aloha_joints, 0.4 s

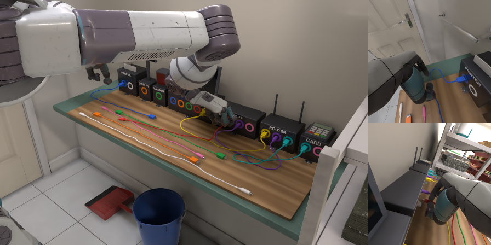R joints 95 22 -126 82 -121 97 -13, 736 -249 55, 25 -27 -93, -7 -96 26, 0, tips 25 46 132, 28 70 134, 9 56 78. L joints 102 47 -124 108 -124 93 -8, 630 353 110, 27 5 -96, 12 -99 -2, 13, tips 24 -35 133, 26 -82 135, 9 -54 93. Torso joints 557. Base. Camera -223 -839 730, 66 55 -51, 64 -77 0
[1.784, 0.827, -2.161, 1.890, -2.162, 1.616, -0.147, 0.11, 0.024, -0.035, 0.133, 0.026, -0.082, 0.135, 0.009, -0.054, 0.093, 1.663, 0.387, -2.198, 1.430, -2.113, 1.697, -0.219, 0.00, 0.025, 0.046, 0.132, 0.028, 0.070, 0.134, 0.009, 0.056, 0.078, 0.557, 0.000, 0.000, 0.000]

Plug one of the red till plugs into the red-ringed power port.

[1.784, 0.827, -2.161, 1.890, -2.162, 1.616, -0.147, 0.11, 0.024, -0.034, 0.133, 0.026, -0.082, 0.136, 0.009, -0.054, 0.093, 1.664, 0.389, -2.204, 1.437, -2.130, 1.688, -0.211, 0.00, 0.027, 0.054, 0.128, 0.029, 0.063, 0.130, 0.009, 0.056, 0.079, 0.557, 0.000, 0.000, 0.000]
